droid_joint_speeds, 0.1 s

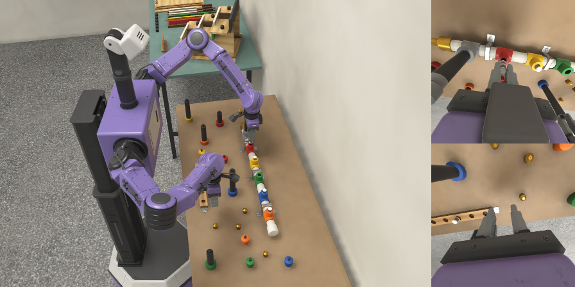R joints 117 60 53 135 66 85 37, 360 -197 903, 0 0 -100, 15 -99 0, 34. L joints 128 20 36 96 -33 -64 71, 520 144 927, 0 0 -100, 15 -99 0, 14. Torso joints 744. Base. Camera 435 -1176 2146, -4 72 -69, 100 2 -4

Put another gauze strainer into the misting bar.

[0.00, 0.00, 0.00, 0.00, 0.00, 0.00, 0.00, 0.64, -0.03, -0.01, -0.02, 0.00, -0.03, 0.05, -0.01, 0.88, 0.000, 0.000, 0.000, 0.00]
